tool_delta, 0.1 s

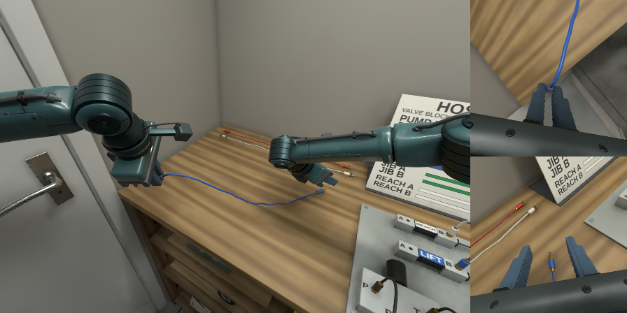R 265 382 461, 74 59 32, 39 0 -92, 50. L -170 284 337, -1 92 40, 0 40 -92, 11. Base. Head 0 34. Camera 1344, 0 56 83, 100 0 0

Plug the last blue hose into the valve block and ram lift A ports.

R484498513501502498500 L500500500500500500489 B500500500
